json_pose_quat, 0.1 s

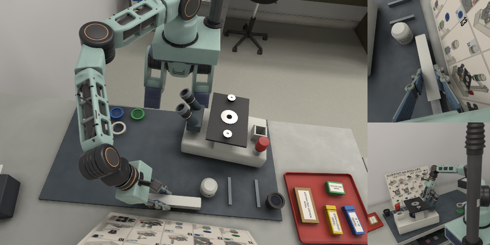R 656 19 35, -1 50 -87, 100 2 0, 28. Base. Camera 862 56 767, -56 -1 -83, -9 99 5
{"arm": {"position": [0.656, 0.019, 0.035], "rotation": [0.183, -0.676, -0.691, -0.180], "gripper": 0.028}, "base": [0.000, 0.000, 0.000]}

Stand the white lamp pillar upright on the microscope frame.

{"arm": {"position": [0.656, 0.018, 0.044], "rotation": [0.185, -0.675, -0.691, -0.182], "gripper": 0.015}}
